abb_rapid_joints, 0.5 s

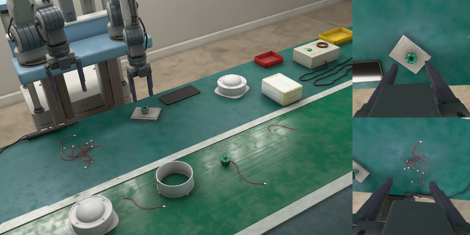R joints -7 10 124 0 46 7, 606 -144 237, 0 0 -100, 0 -100 0, 80. L joints -13 27 142 0 11 16, 544 124 94, 0 0 -100, 5 -100 0, 58. Torso joints 689. Camera 1731 -317 833, -75 36 -56, 48 87 -8
T_ROB_R: MoveAbsJ [-7.1,10.4,123.6,0.0,46.1,7.1], vmax, fine, tool0;
T_ROB_R: g_MoveTo 80.0;
T_ROB_L: MoveAbsJ [-13.1,26.8,142.2,0.0,10.9,15.9], vmax, fine, tool0;
T_ROB_L: g_MoveTo 58.5;
Set_torso [689.5];

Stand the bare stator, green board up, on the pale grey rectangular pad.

T_ROB_L: MoveAbsJ [-13.1,15.0,140.8,0.0,24.2,15.9], vmax, fine, tool0;
